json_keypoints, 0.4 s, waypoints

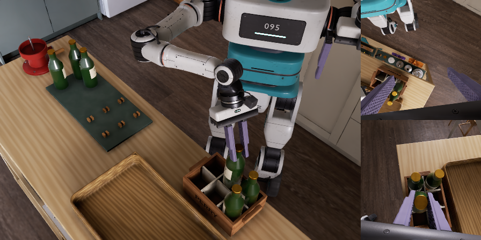R 539 -29 234, 34 26 -90, 61 -79 0, 29. L 390 207 460, 0 0 -100, 0 100 0, 128. Base. Camera 1216 -39 1140, -64 -16 -75, -24 97 0
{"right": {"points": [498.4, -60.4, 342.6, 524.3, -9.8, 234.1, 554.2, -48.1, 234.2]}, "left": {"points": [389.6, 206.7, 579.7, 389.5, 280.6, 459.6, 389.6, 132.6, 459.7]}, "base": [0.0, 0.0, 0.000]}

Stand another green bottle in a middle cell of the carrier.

{"right": {"points": [497.7, -60.4, 300.5, 532.1, -21.0, 192.0, 544.5, -37.0, 192.0]}, "left": {"points": [389.1, 206.7, 579.9, 389.0, 280.6, 459.8, 389.2, 132.6, 459.9]}}
